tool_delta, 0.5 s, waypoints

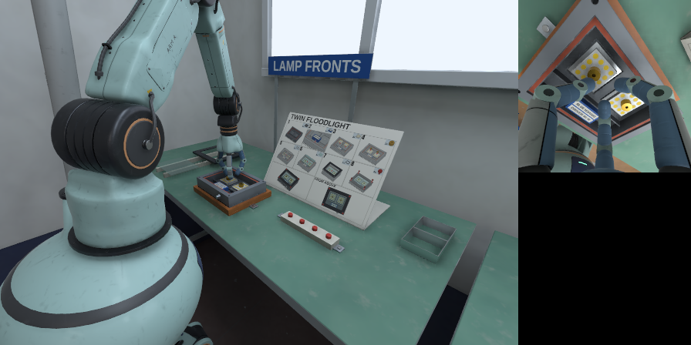R -106 376 827, 0 100 1, 87 0 -49, 28, tips 0 -22 147, 19 11 146, -19 11 146. Base. Camera 450, 0 41 91, 100 1 0

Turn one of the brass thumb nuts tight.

R506481518500500471501i500500500m500500500
